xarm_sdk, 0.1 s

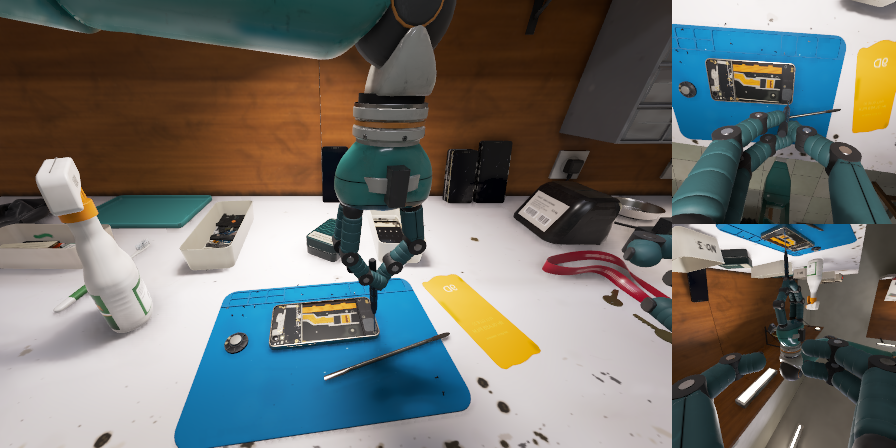R 338 -222 932, 50 87 0, -87 50 -1, 33, tips 0 -26 130, 12 25 131, -12 24 131. L 422 -47 862, 0 0 -100, 12 -99 0, 0, tips 0 9 145, 12 -7 147, -12 4 143. Base. Head -1 29. Camera 198 -1 1047, 88 -1 -48, -1 -100 0
right.set_servo_cartesian([338.0, -222.4, 932.2, -106.6, 89.7, -46.5])
right.set_gripper_position(225)
right.move_thumb(0.0, -26.0, 129.7)
right.move_index(11.5, 24.7, 131.1)
right.move_middle(-11.5, 24.5, 130.7)
left.set_servo_cartesian([421.5, -47.2, 861.9, 180.0, 0.0, 6.9])
left.set_gripper_position(0)
left.move_thumb(0.0, 9.2, 145.0)
left.move_index(11.5, -6.9, 146.6)
left.move_middle(-11.5, 3.5, 142.9)
base.move(0.0, 0.0, 0.0)
head.move(-0.6, 28.5)

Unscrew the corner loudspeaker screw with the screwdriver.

right.set_servo_cartesian([338.3, -222.3, 932.0, -107.1, 89.7, -47.0])
right.set_gripper_position(227)
right.move_thumb(0.0, -25.6, 130.0)
right.move_index(11.5, 24.8, 131.0)
right.move_middle(-11.5, 24.9, 130.5)
left.set_servo_cartesian([420.5, -47.2, 860.9, 180.0, 0.0, 13.4])
left.move_thumb(0.0, -2.9, 139.3)
left.move_index(11.5, 10.9, 137.7)
left.move_middle(-11.5, 5.7, 142.0)
base.move(-0.1, -0.1, 0.0)
head.move(-0.6, 28.3)
